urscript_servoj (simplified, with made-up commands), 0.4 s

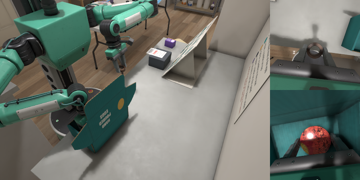R joints 88 61 -91 117 73 -80 61, 568 -296 18, 30 -1 -96, -6 -100 0, 89. L joints 103 21 -86 113 -89 94 -89, 494 6 144, 23 0 -97, -1 -100 0, 45. Torso joints 477. Base. Camera 936 -546 689, -38 59 -71, 84 54 -1
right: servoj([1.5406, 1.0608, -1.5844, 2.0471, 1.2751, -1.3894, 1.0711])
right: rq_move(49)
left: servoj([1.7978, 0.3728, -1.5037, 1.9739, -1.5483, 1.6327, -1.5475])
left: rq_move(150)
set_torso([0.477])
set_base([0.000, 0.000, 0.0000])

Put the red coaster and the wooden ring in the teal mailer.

right: servoj([1.6185, 1.0754, -1.5108, 2.0671, 1.3752, -1.4873, 1.0528])
right: rq_move(14)
left: servoj([1.7847, 0.2271, -1.5165, 1.7907, -1.5741, 1.6215, -1.5937])
left: rq_move(164)
set_base([0.000, 0.000, -0.0003])
